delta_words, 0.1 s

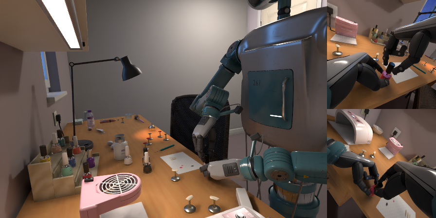R 130 277 623, 7 99 -10, -81 0 -59, 10, tips 14 29 124, 16 63 125, 7 45 62. L 134 318 616, -23 47 85, 97 0 26, 10, tips 15 -29 124, 16 -64 125, 7 -45 63. Camera 339, -1 17 99, 100 5 0

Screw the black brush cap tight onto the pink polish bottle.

R down 1 tipnear 6 ccw 19 tipright 7 open 3t501499500i500502500m500500501 L right 0 close 10t504465485i506536482m500500500
